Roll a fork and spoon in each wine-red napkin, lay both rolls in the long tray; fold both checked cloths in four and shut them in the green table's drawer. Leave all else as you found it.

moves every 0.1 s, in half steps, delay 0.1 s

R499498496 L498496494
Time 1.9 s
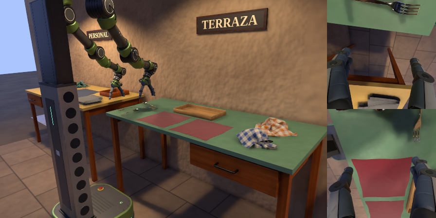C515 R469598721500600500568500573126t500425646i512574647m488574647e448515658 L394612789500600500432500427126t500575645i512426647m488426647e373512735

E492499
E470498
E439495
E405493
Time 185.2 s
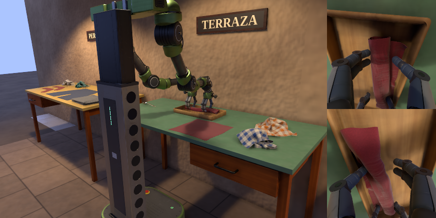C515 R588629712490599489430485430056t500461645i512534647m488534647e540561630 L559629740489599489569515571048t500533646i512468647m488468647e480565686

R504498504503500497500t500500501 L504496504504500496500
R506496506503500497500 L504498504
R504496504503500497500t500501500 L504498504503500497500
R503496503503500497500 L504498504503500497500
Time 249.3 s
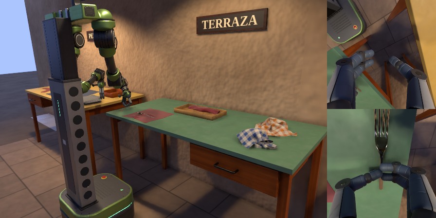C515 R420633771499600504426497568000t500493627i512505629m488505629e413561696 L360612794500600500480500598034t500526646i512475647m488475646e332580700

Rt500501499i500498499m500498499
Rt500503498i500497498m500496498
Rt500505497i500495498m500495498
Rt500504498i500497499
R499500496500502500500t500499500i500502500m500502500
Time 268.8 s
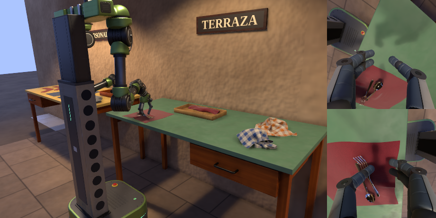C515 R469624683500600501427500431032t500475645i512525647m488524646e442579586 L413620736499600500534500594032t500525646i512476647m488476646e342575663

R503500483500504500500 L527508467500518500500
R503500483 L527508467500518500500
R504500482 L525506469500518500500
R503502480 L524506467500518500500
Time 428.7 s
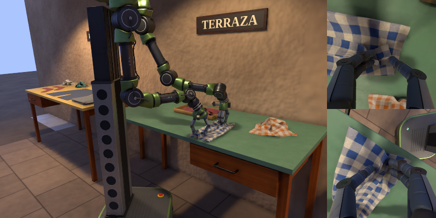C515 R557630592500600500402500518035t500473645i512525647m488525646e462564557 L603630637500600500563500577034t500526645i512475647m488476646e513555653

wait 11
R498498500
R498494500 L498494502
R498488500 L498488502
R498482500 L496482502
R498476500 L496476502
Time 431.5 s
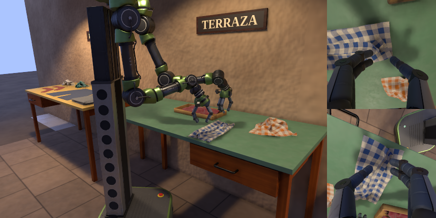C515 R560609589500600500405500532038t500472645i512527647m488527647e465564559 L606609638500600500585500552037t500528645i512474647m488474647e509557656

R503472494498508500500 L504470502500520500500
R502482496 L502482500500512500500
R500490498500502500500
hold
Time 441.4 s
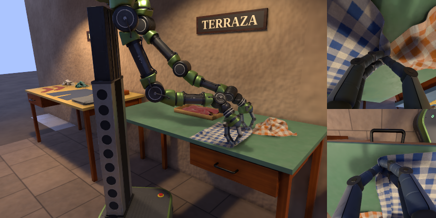C515 R596630550507599493421510561000t500492647i512504647m488504648e493559559 L634629604518597484598482500000t500510646i512497647m488497647e534539643

hold
R498498500
hold
hold
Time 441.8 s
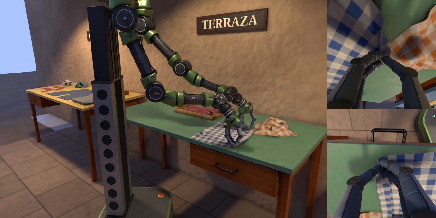C515 R596630549508599493421510561000t500492647i512504647m488504648e493559559 L634629604518597484598482500000t500510646i512497647m488497647e535538642

hold
L496498502
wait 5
Rt500519490i500486493m500485492 Lt500482491i500513493m500514492
Rt500505495i500500497m500499496 Lt500495496i500499497m500500497
Rt500488499i500515499m500515499 Lt500510499i500483499m500484499
Rt500482499i500519499m500519499 Lt500516500i500480500m500481499
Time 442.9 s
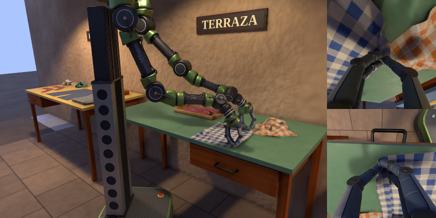C515 R596630549508599493421510561000t500491646i512505647m488505647e493559559 L634629604518597484598482500000t500510645i512497646m488496647e535538642

Rt500482501i500520501m500520501 Lt500518501i500480501m500479500
Rt500490500i500511500m500511500 Lt500510501i500489501m500488501
Rt500497500i500505500 Lt500503500m500495500
Ri500501500m500501500
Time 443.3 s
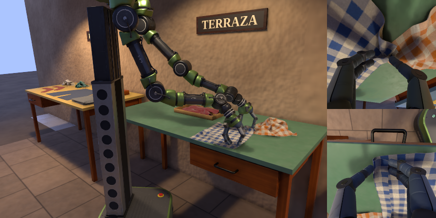C515 R596630549508599493421510561033t500474645i512524646m488524647e493559559 L634629604518597484598482500034t500526645i512476646m488475646e535538642

hold
hold
hold
hold
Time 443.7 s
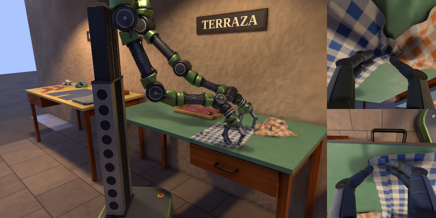C515 R596630549508599493421510561035t500473645i512525646m488525647e493559559 L634629604518597484598482500035t500526645i512475647m488475646e535538642

hold
hold
R498496500 L496494502
R498492500 L496490502
R496486502 L497484504500500502500
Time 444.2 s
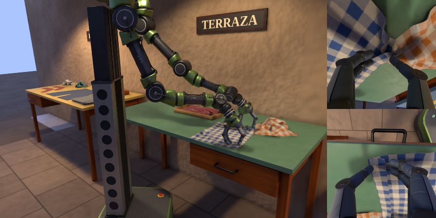C515 R596630549508599493421510561035t500473645i512525646m488525647e493559559 L634629604518597484598482500035t500526645i512475647m488474646e535538642

R496478502 L495474505502500502500
R495470505 L493468507
R495466505 L491464507502500504500
R489466509 L487464512504502503500
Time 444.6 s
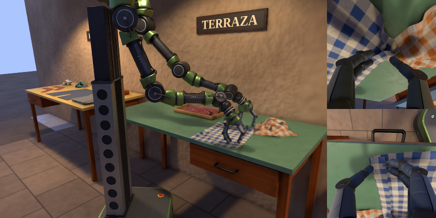C515 R596627550508599493421510561035t500473645i512525646m488525647e492559559 L633626604517597485599483500035t500526645i512475647m488474646e532541643

R482470516502500502500 L482468520505502505500
R471476526502498504500 L474476531507504507500
R460482535502496504500 L467482544509504509500
R453486542505496505500 L462488553509506511500
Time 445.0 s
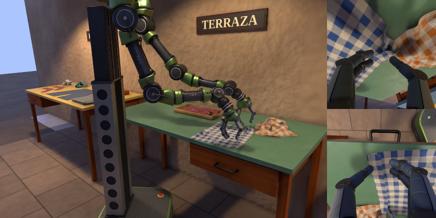C515 R593622552507600494421509560035t500473645i512525646m488525647e490560560 L630621608514598487599486499035t500526645i512475647m488474646e528545646

R447490547505496505500 L459492557511506511500
R447490549505496505500 L459494559511506511500
R445492549505496505500 L457494560511506511500
R447492547505496505500 L459494559511506511500
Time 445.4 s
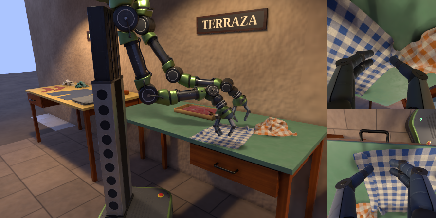C515 R585621560504600496419506559035t500473645i512525646m488525647e483561560 L624620617508599493600492495035t500526645i512475647m488474646e522549650

R449492544505496507500 L460494555509506511500
R456492538505498505500 L465494546509506509500
R467494530504498503500 L472496536507504507500
R478496519 L483498522
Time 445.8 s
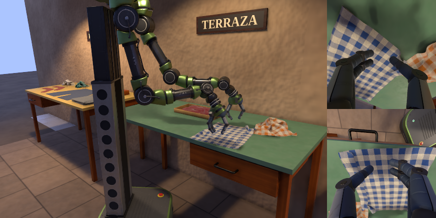C515 R577619567501600499418502557035t500473645i512525646m488525647e478563560 L618619626502600498600498491035t500526645i512475647m488474646e518553654

R487498510 L489500511502502504500
hold
hold
hold
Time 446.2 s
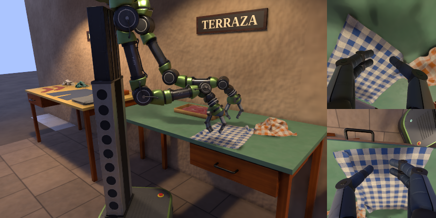C515 R575619569501600500418501557035t500473645i512525646m488525647e476563560 L616619628500600500599500490035t500526645i512475647m488474646e516554655

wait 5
R502506498 L502506498
R503516496 L503516494500502500500
R507530491 L509530491500504500500
R511542489 L511542489500506500500
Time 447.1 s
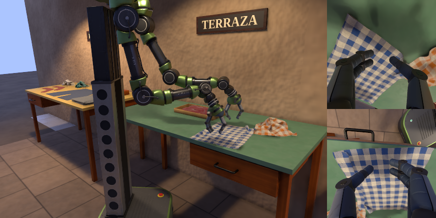C515 R575620568501600500418501557035t500473645i512525646m488525647e476563560 L617620628500600500599500490035t500526645i512475647m488474646e517553654

R512548486 L512546486500506498500
R512548486 L512546486500506498500
R509540489500500500500 L509540489
R505532493 L505532493500504500500
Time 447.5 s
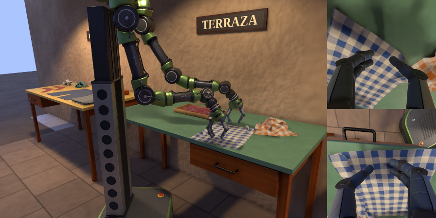C515 R577628566500600500418500557035t500473645i512525646m488525647e478563561 L619627626500600500599500487035t500526645i512475647m488474646e521551653

R502524498 L500526496
R500520500 L500520498
R498516500 L500516500
R498512500 L498512500
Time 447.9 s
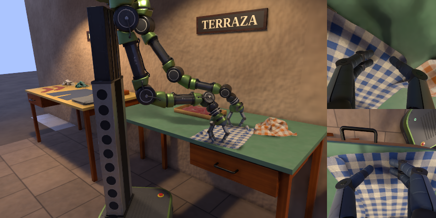C515 R578632566500600500418500557035t500473645i512525646m488525647e480562561 L620632625500600500599500485035t500526645i512475647m488474646e524549652

hold
hold
hold
hold
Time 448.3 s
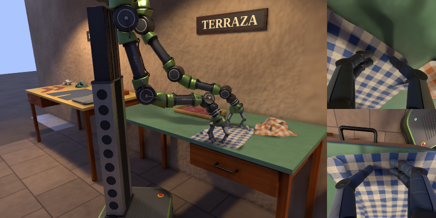C515 R578633566500600500418500557035t500473645i512525646m488525646e480562561 L620634625500600500599500485034t500526645i512475646m488475646e525548651

Rt500505500i500496500m500495500 Lt500496500i500505500m500504500
hold
Ri500496500
Rt500505500i500496500m500495500 Lt500496500i500504500m500504500
Ri500496500 Li500504501
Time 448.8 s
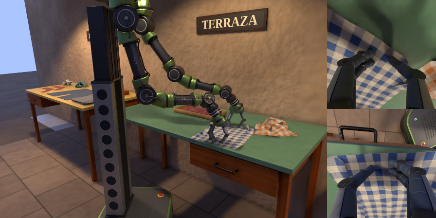C515 R579634566500600500418500557027t500478645i512522646m488521646e480562561 L620634625500600500599500485028t500523645i512479646m488478646e525548651

Rt500504500i500496500m500496500 Lt500496501m500504501
Rt500504500i500496500m500496500 Lt500496500i500504500m500504500
Rt500504500i500496500m500496500 Lt500496500i500505500m500504500
Rt500504500i500496500m500496500 Lt500495500i500505500m500505500
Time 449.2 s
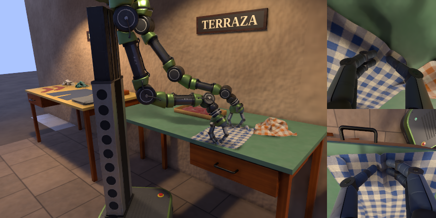C515 R579634566501600500418501557018t500482645i512518646m488517646e480562561 L620634624500600500599500485020t500519646i512482647m488482647e525548651

Rt500504500i500496500m500496500 Lt500495500i500504500
Rt500504500i500496500m500496500 Lt500495500i500504500m500504500
Rt500504500i500496500m500496500 Lt500495500i500504500m500504500
Rt500504500i500496500m500496500 Lt500495500i500504500m500504500
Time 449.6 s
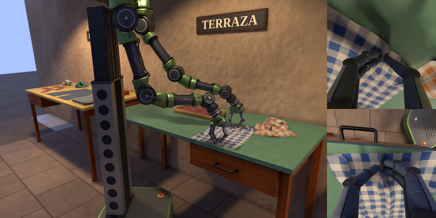C515 R579634566501600500418501557009t500487645i512513646m488512646e480562561 L620634624500600500599500485009t500513645i512487646m488486646e525548651

Rt500504500i500496500m500496500 Lt500495500i500504500m500504500
Rt500504500i500496500m500496500 Lt500495500i500504500m500504500
Rt500504500i500496500m500496500 Lt500495500i500504500m500504500
Rt500504500i500496500m500496500 Lt500494500i500505500m500505500
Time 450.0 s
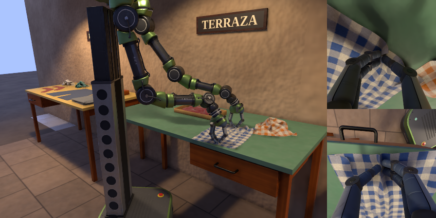C515 R579634566501600500418501557001t500491645i512509646m488508646e480562561 L620634624500600500599500485000t500508646i512491647m488490646e525548651

Rt500505500i500496500m500495500 Lt500498500i500506500m500505500
Rt500501500i500495500m500495500 Lt500499499m500506500
Ri500494500m500494500 Li500502499m500507499
Rt500500499i500494499m500496499 Lt500495498i500503499m500503499
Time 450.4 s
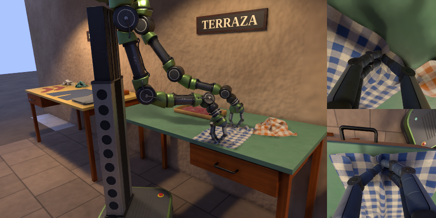C515 R579633566501600500418501557000t500493646i512507647m488506648e480562561 L620633624500600500599500485000t500509647i512493648m488493648e525548651

Rt500507498i500496498m500495498 Lt500487494i500508496m500507496
R498506498t500515494i500491495m500490495 Lt500481491i500514494m500512494
Rt500521489i500486492m500485492 Lt500477488i500517492m500516492
Rt500522488i500484492m500483491 Lt500477488i500517492
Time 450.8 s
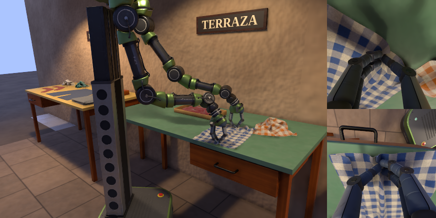C515 R579633566501600500418501557000t500492646i512505647m488505648e480562561 L620633624500600500599500485000t500508646i512494647m488494647e525548651

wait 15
R496502500 L496502502
R496498500 L496498502
R496492500 L496492502
R496486500 L496484502
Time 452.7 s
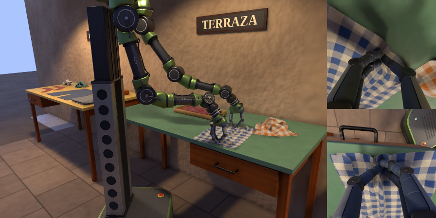C515 R579633566501600500418501557000t500493646i512505647m488504647e480562561 L620633624500600500599500485000t500508646i512494647m488494647e525548652

R496476500m500484492 L496474502
R494468503 L494466503
R493458505 L495456505
R491450507498500498500 L493448507500498500500
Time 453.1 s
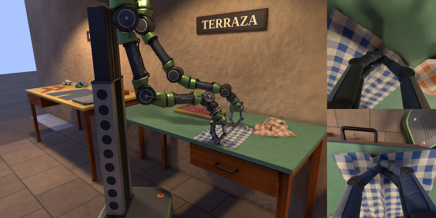C515 R578631566500600500418500557000t500493646i512505647m488504647e479562561 L620630625500600500599500485000t500505646i512495647m488495647e523550652

R489440509496502497500 L493440511
R485432512495502495500 L489434511500496500500
R484426514495502495500 L490426513
R482426516495502495500 L486424514500496500500
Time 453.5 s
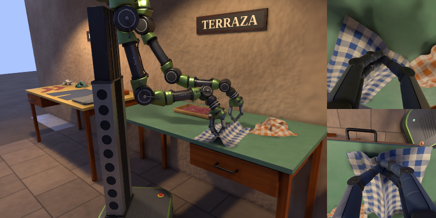C515 R577622567502600498418503558000t500493646i512505647m488504647e477563561 L619622626500600500599500486000t500505646i512495647m488495647e520552654

R480426519495502495500 L484424516500496500500
R476428521493502495500 L482426518500494498500
R473430523493502495500 L479430523498494498500
R469432528493502493500 L475432527498492498500
